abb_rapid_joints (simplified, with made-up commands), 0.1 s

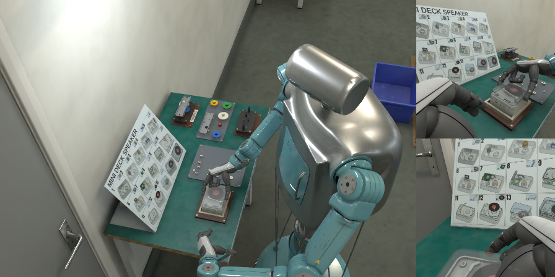R joints -18 32 -27 112 -25 -27 111, 358 -161 867, 38 64 -66, 86 -51 0, 54, tips 15 -1 125, 15 93 126, 7 44 63. L joints 37 22 -37 67 94 -82 -28, 398 85 938, -64 -37 -67, -50 86 0, 96, tips 15 12 123, 21 -106 124, 4 -106 125. Torso joints 427. Base. Camera 556 856 2367, -12 -65 -75, -97 25 -6
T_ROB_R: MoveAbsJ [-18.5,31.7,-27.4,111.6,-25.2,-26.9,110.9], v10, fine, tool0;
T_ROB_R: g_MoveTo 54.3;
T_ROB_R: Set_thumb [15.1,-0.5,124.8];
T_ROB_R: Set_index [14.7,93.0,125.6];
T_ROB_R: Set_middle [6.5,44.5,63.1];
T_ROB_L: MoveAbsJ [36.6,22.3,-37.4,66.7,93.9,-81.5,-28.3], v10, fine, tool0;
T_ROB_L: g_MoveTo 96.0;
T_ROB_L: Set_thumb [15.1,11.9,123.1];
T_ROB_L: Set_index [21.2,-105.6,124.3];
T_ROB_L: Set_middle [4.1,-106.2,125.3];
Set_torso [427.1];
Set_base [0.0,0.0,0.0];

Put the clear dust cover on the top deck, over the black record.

T_ROB_R: MoveAbsJ [-18.5,31.8,-27.4,111.7,-25.1,-27.0,110.9], v10, fine, tool0;
T_ROB_R: g_MoveTo 58.5;
T_ROB_R: Set_thumb [14.9,-3.8,124.6];
T_ROB_R: Set_index [14.7,96.2,125.5];
T_ROB_R: Set_middle [6.5,44.6,63.1];
Set_base [-0.2,0.0,0.0];
